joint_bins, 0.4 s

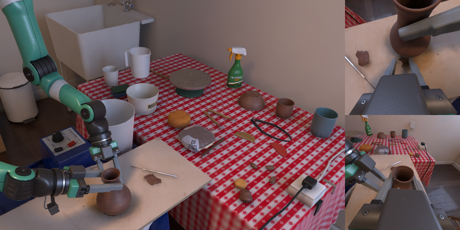R joints -6 -4 78 71 -39 -85, 385 -16 163, 63 66 -41, 72 -69 0, 46. L joints -17 2 77 16 -52 -33, 352 37 75, 38 -35 -86, -68 -74 0, 35. Torso joints 465. Base. Camera 703 -558 799, -23 80 -56, 96 29 2

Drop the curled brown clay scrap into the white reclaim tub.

128 128 128 128 128 128 140 128 128 128 128 128 128 0 128 128 128 128
